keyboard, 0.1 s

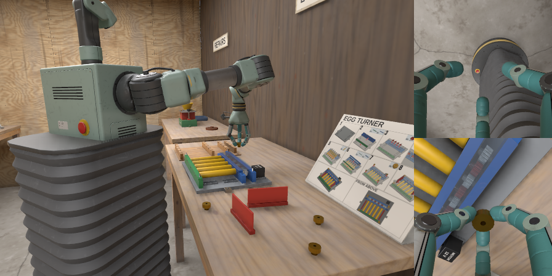R 141 270 1147, 0 100 0, 94 0 34, 20, tips 0 -18 146, 15 9 146, -16 9 146. L -448 223 1249, 0 100 0, 94 0 34, 54, tips 0 35 147, 31 -18 147, -31 -18 147. Base. Camera 387, 0 21 98, 100 2 0

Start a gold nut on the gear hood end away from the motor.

R> a9 f2 w20 q6 x15
